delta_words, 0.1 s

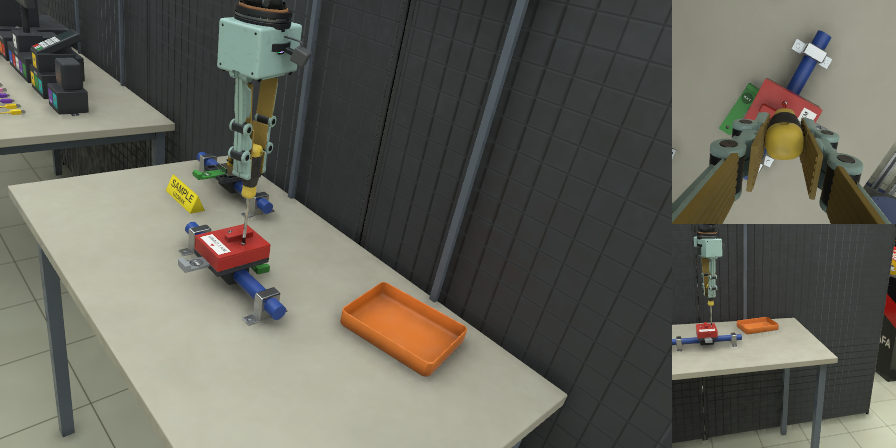R -95 381 908, 0 100 0, -48 0 -87, 32. Base. Camera 651, 7 47 88, 99 -16 0

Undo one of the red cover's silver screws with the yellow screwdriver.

R left 1 down 2 near 1 ccw 22 close 32 B500500500
